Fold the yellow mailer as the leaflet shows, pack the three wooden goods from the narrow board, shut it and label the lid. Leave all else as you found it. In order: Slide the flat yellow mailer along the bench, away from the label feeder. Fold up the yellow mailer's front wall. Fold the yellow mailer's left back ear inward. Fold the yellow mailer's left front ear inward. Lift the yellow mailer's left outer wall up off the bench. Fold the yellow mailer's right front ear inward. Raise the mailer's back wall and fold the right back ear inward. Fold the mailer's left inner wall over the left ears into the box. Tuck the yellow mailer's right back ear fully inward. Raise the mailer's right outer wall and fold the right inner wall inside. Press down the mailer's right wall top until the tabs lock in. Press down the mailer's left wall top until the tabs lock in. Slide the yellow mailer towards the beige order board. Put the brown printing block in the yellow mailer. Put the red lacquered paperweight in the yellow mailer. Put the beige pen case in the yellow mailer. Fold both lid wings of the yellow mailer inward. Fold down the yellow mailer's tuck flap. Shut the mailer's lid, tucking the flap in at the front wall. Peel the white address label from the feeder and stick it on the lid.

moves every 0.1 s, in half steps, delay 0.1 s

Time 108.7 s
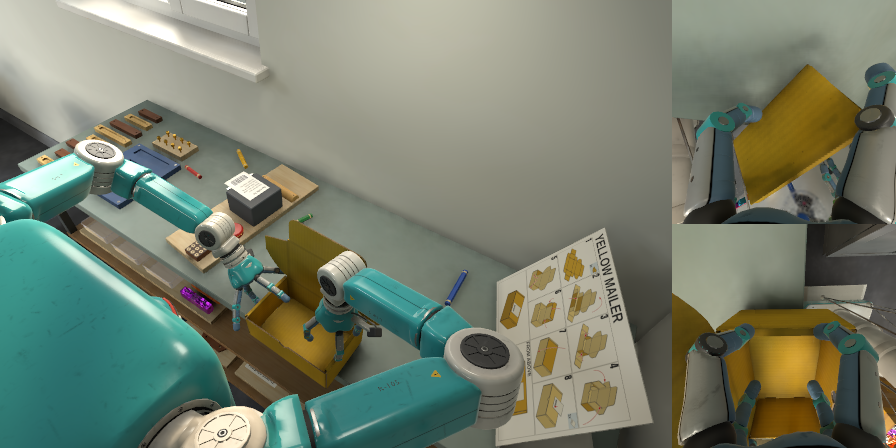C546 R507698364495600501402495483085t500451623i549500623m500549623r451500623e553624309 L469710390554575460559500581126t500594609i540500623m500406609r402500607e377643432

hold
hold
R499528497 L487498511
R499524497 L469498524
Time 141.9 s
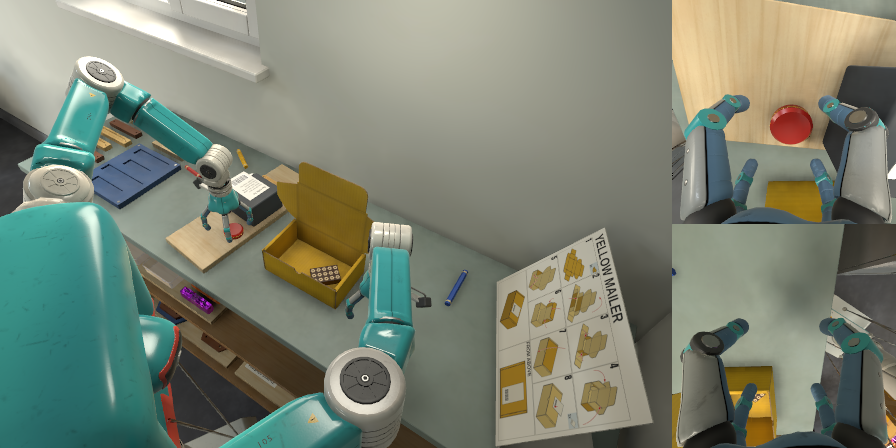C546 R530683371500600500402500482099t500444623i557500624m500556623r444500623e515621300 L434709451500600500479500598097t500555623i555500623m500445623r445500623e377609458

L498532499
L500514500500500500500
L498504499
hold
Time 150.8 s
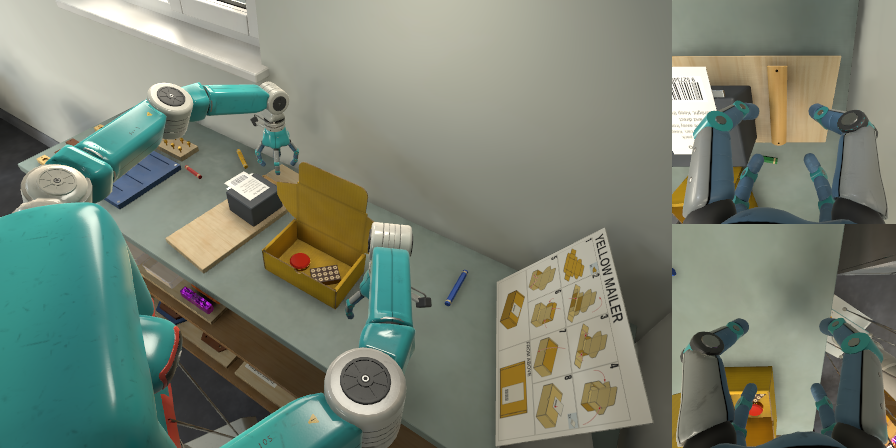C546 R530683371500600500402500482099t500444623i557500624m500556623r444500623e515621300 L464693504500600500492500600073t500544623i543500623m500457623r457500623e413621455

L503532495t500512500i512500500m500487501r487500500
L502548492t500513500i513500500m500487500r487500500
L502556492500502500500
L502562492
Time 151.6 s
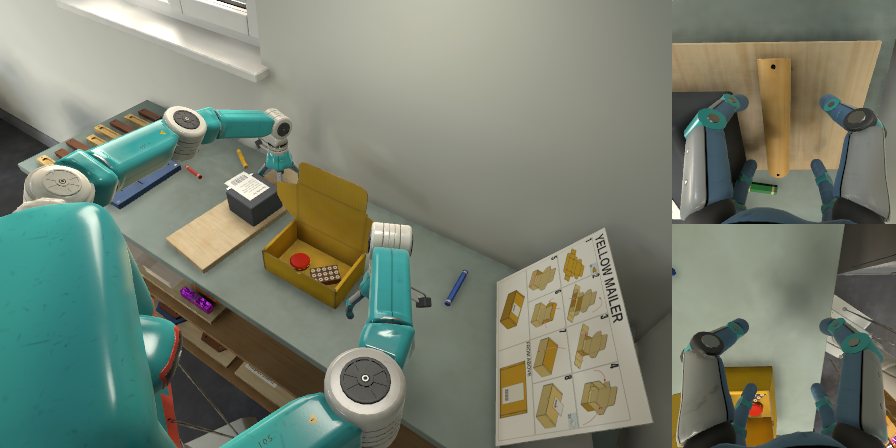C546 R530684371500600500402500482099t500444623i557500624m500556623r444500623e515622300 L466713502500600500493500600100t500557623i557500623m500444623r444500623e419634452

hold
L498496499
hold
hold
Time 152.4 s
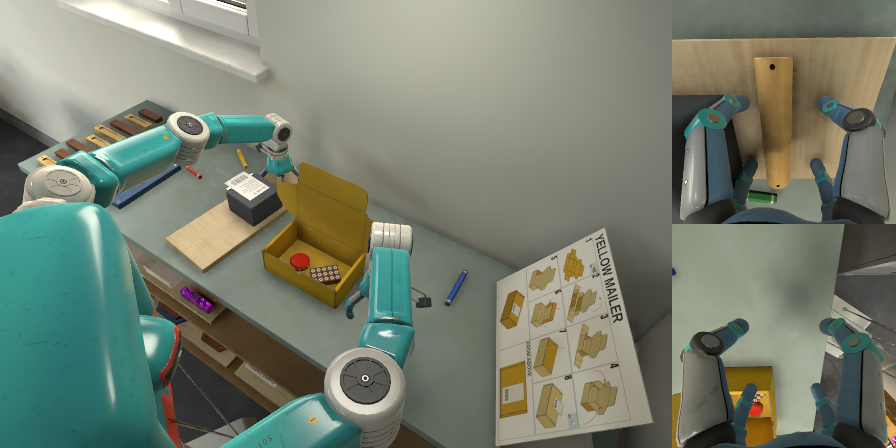C546 R530684371500600500402500482099t500444623i557500624m500556623r444500623e515621300 L466715502500600500493500600090t500551624i554500623m500448623r447500623e420636451

Lt500496500i488500500m500512500r512500500
Lt500497500i488500500m500512500r512500500
Lt500496500i488500500m500512500r512500500
Lt500490500i488500500m500512500r512500500
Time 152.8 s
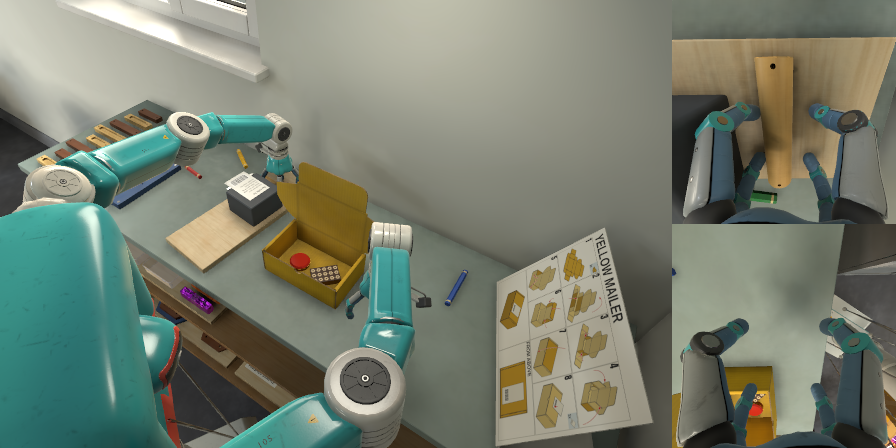C546 R530684371500600500402500482099t500444623i557500624m500556623r444500623e515621300 L466715502500600500493500600067t500543623i540500623m500462623r460500623e420636451

Lt500488500i488500500m500512500r513500500
Lt500488500i487500500m500512500r513500500
Lt500487500i487500500m500501500r502500500
Lt500487499i501500499m500498499r500500498
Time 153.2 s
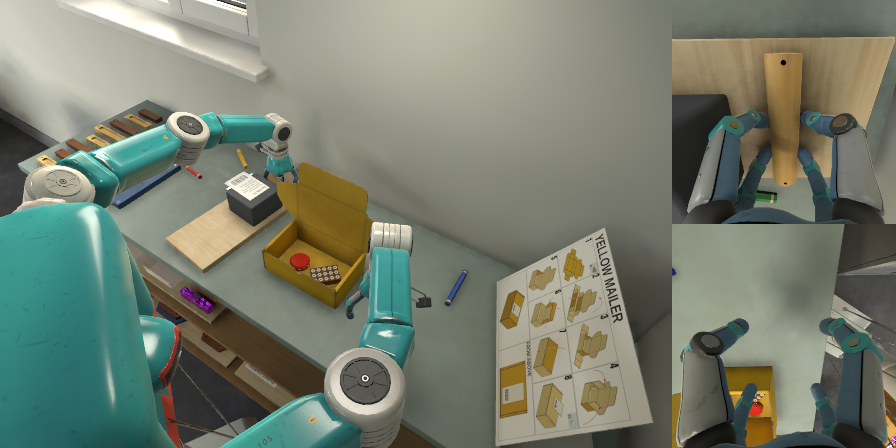C546 R530684371500600500402500482099t500444623i557500624m500556623r444500623e515621300 L466715502500600500493500600044t500531624i528500624m500473624r470500624e420636451

Lt500496498i492500496m500510496r511500496
Lt500491495i482500492m500521492r522500492
Lt500485492i472500487m500529487r528500489
Lt500483492i472499486m500529486r528499487
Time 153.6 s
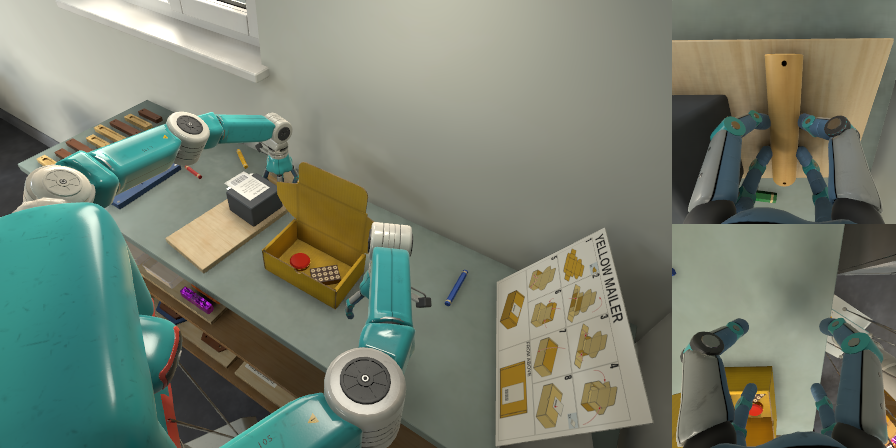C546 R530684371500600500402500482099t500444623i557500624m500556623r444500623e515622300 L466715502500600500493500600041t500528624i527500624m500473623r472500623e420636451

Lt500484493i473499486r528499487
L498500499500500500500i473500487m500528486
hold
hold
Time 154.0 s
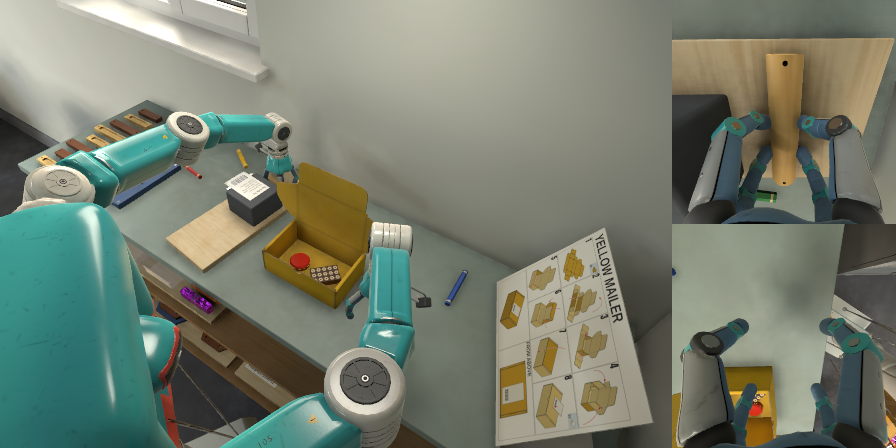C546 R530684371500600500402500482099t500444623i557500624m500556623r444500623e515621300 L466715502500600500492500600039t500527623i526500623m500474624r472500623e420636451

L498498499
L498486499
L496468498
L492434489e459440526
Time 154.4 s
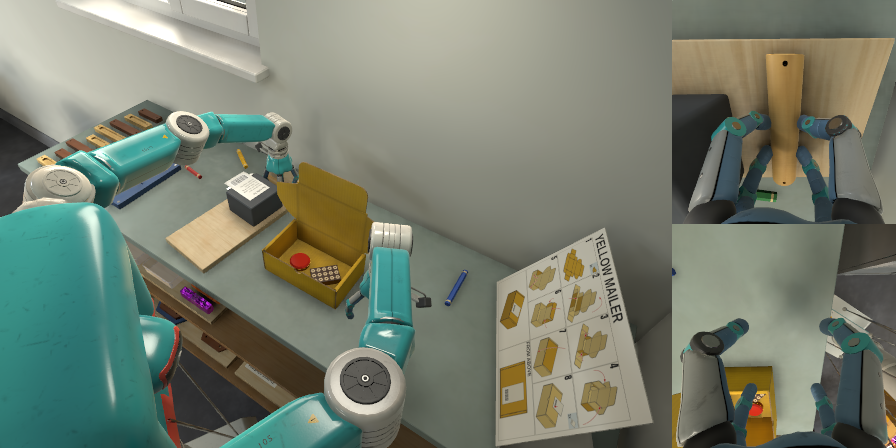C546 R530684371500600500402500482099t500444623i557500624m500556623r444500623e515622300 L466714502500600500492500600039t500527623i526500623m500474624r472500623e419636452

L485406481e444414529
L475398466
L463408446500498500500
L451432426500496500500
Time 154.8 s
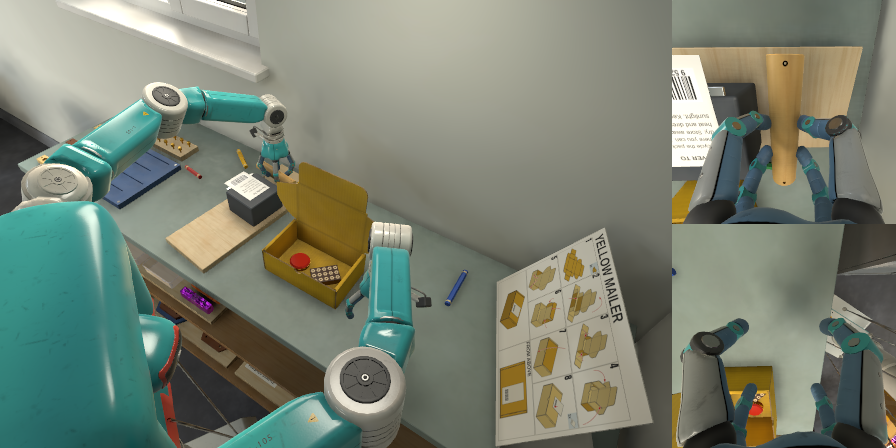C546 R530683371500600500402500482099t500444623i557500624m500556623r444500623e515621300 L463697498500600500492500600039t500527623i526500623m500474624r472500623e407619457

L440462409498496499500
L434486399497496501500
L430496393497494501500
L444500389499494502500
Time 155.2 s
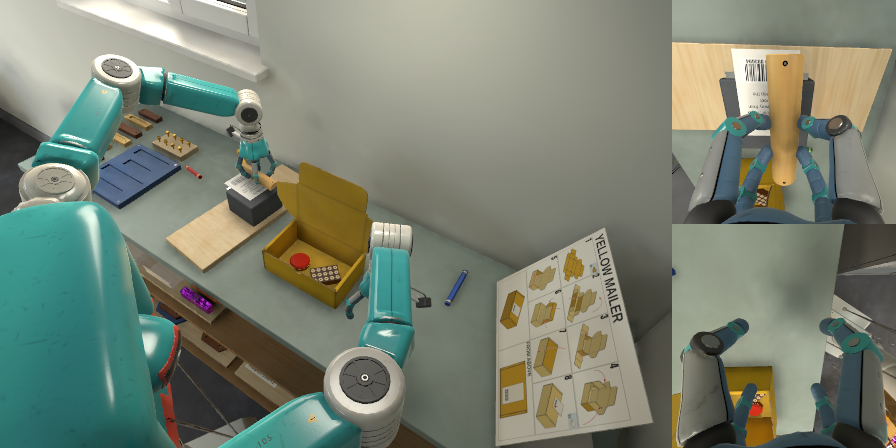C546 R529684371500600500402500482099t500444623i557500624m500556623r444500623e515621300 L450688480500600501489499599039t500527623i526500623m500474624r472500623e386607458

L471500385500494500500
L511500390498496499500e507492499
L560500409497496501500e562504508
L597500425
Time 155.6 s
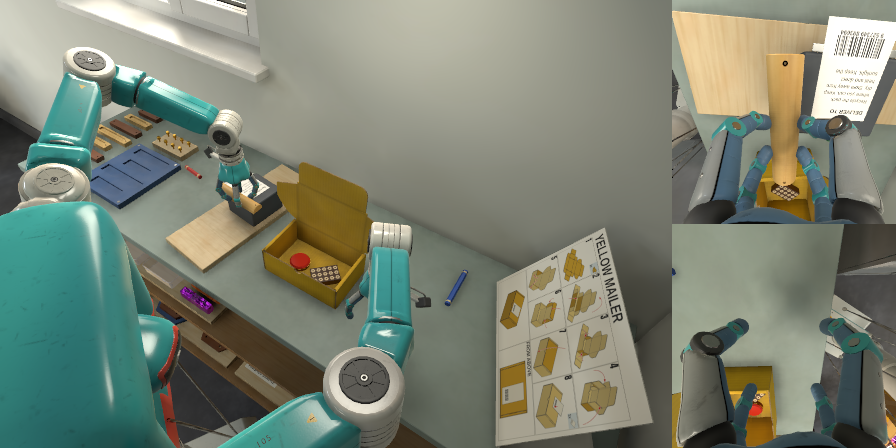C546 R529683371500600500402500482099t500444623i557500624m500556623r444500623e515621300 L444688456500600501484499599039t500527623i526500623m500474624r472500623e378604457

L611500432500496500500
L608500433
L606500432498498499500
L608498433498498499500e616518473
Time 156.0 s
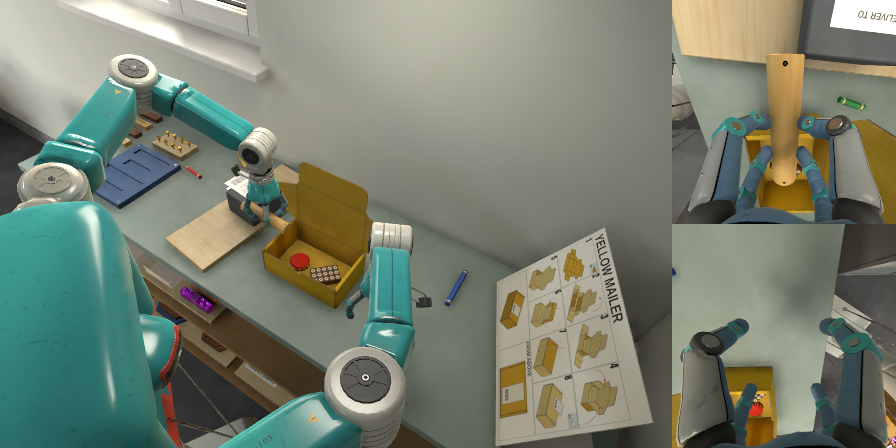C546 R530684371500600500402500482099t500444623i557500624m500556623r444500623e515621300 L466689441500600500482500598039t500527623i526500623m500474624r472500623e401608458

L608500433500496500500e615516464
L595506442e595518462
L565520458e570520467
L536522476e540520480
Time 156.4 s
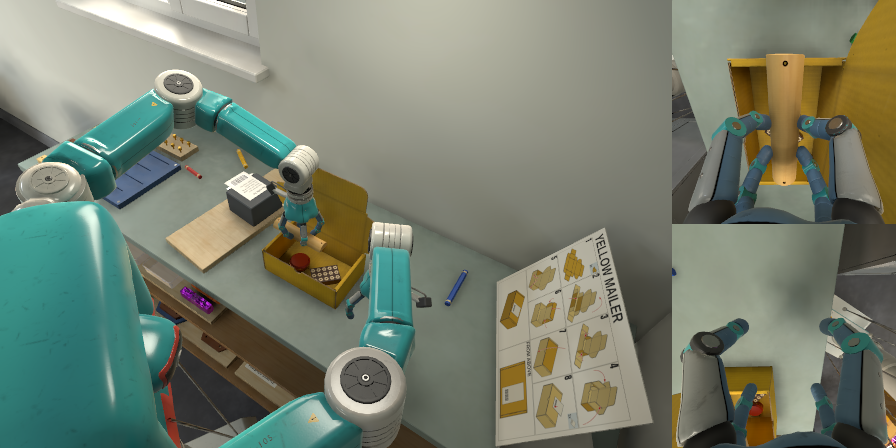C546 R530684371500600500402500482099t500444623i557500624m500556623r444500623e515621300 L489690426499600500480500598039t500527623i526500623m500474624r472500623e425612450

L512512490
hold
hold
hold
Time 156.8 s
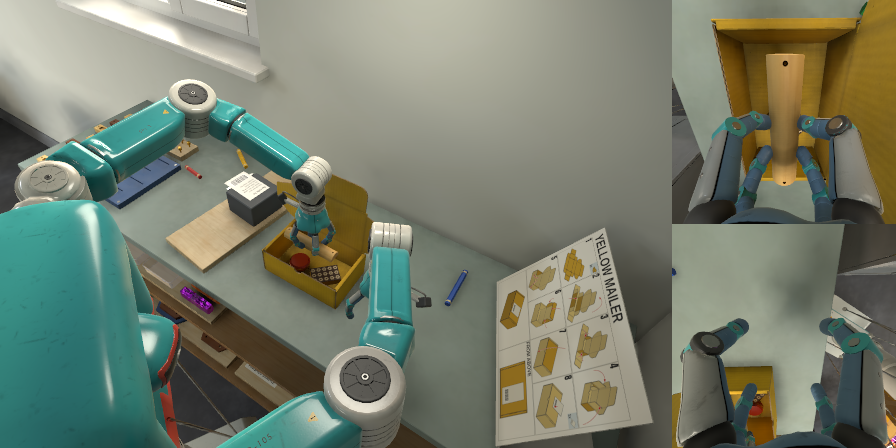C546 R529684371500600500402500482099t500444623i557500624m500556623r444500623e515621300 L494693423500600500480500598039t500527623i526500623m500474624r472500623e430615447

L498512499
L497530501
L497548501
L497558501
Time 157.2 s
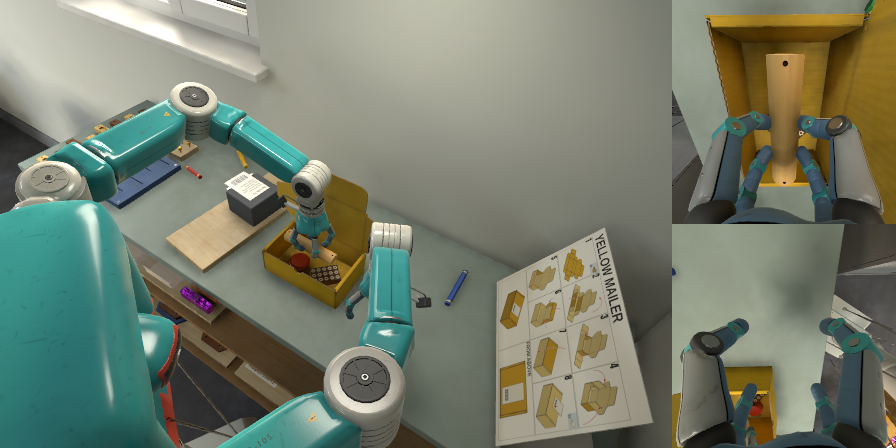C546 R530684371500600500402500482099t500444623i557500624m500556623r444500623e515621300 L494697423500600500480500598039t500527623i526500623m500474624r472500623e431617447

L498562499
L498558499
L498542499e511522492
L498522499
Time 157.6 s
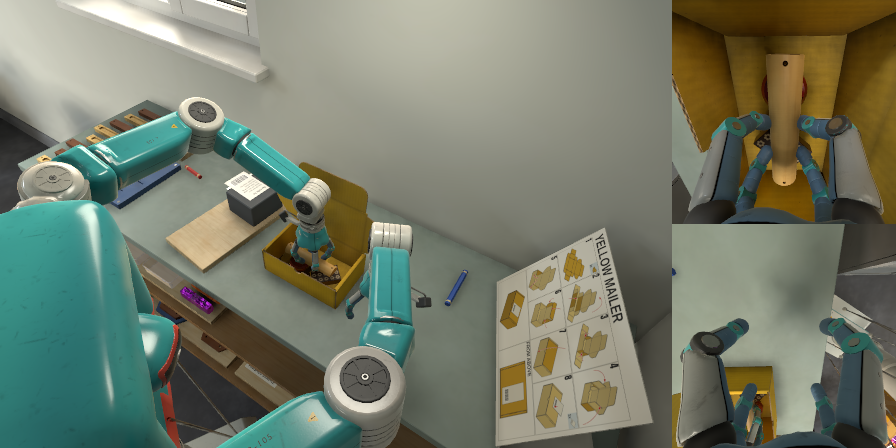C546 R530684371500600500402500482099t500444623i557500624m500556623r444500623e515621300 L494710424499600500480500598039t500527623i526500623m500474624r472500623e432625446

L498506499
hold
L498498499
hold
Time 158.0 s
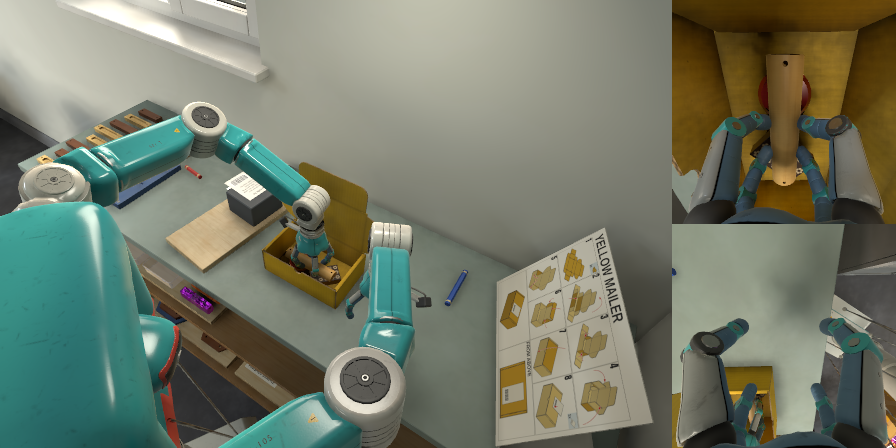C546 R530683371500600500402500482099t500444623i557500624m500556623r444500623e515621300 L494714424500600500480500598039t500527623i526500623m500474624r472500623e433626445

Rt500505500i497500500m500496500r504500500 Li474500487
Rt500512500i489500500m500489500r511500500 Lt500489495i481500491m500520491r521500491
Rm500489500r511500500 Lt500498499i494500497m500506497r507500497
Rt500508500i489500500m500489500r511500500 Lt500504500i504500499m500496499r497500499
Rt500504500i489500500m500488500r512500500 Lt500505501i506500500m500494500r496500500
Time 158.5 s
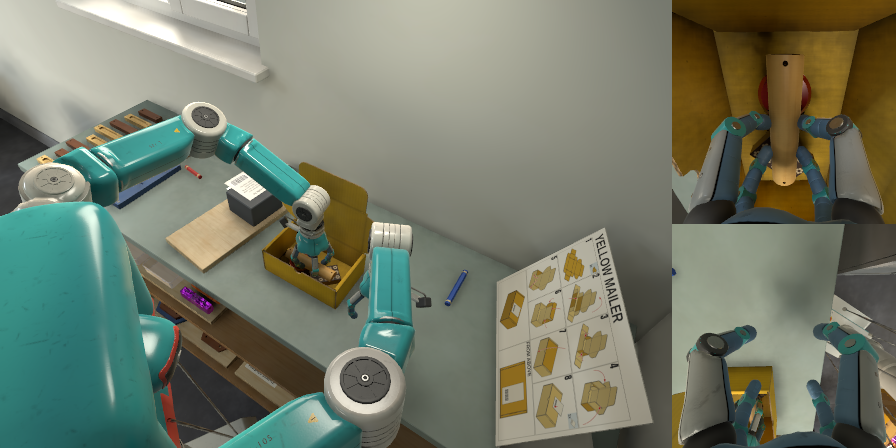C546 R530684371500600500402500482079t500454623i548500624m500547623r453500623e515621300 L494714424500600500480500598041t500528623i526500623m500473623r472500623e433626445

Rt500503500i488500500m500488500r512500500 Lt500505501i506500500m500494500r495500500
Rt500504500i488500500m500488500r512500500 Lm500495500
Rt500511500i489500500m500493500r507500500 Lt500501500i502500500m500498500r499500500
Rt500512500i494500500m500494500r506500500 Lt500499500i500500501m500501500
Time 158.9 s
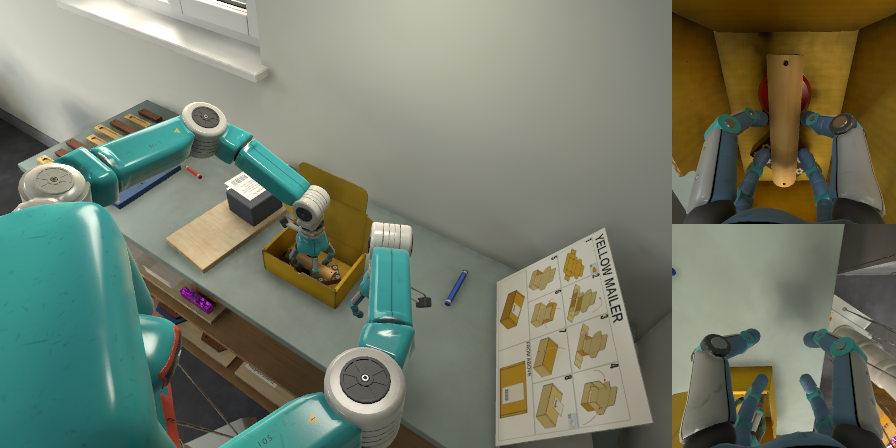C546 R530684371500600500402500482062t500459623i535500624m500534623r466500623e515621300 L494714424500600500480500598052t500533623i532500623m500467623r468500623e433626445

Rt500506500m500498500r502500500 Li499500500m500501500
Rt500508497i485500495m500484495r516500495
Rt500504500i498500500m500498500r502500500
Rt500509498i489500497m500489497r511500497
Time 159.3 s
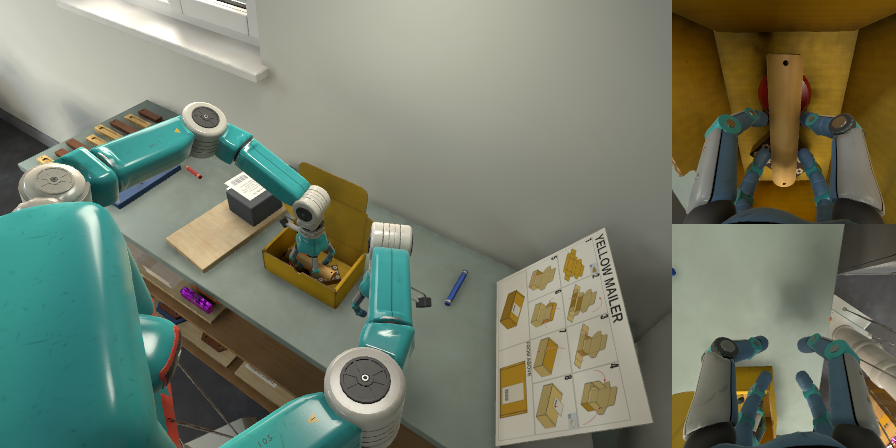C546 R530684371500600500402500482042t500470622i525500622m500525622r475500622e515621300 L494714424500600500480500598050t500532623i532500623m500468623r468500623e433626445

Rt500500502i505500502m500505502r495500502
Rt500499501 L498492499
Rt500497501 L498464499
L498430499
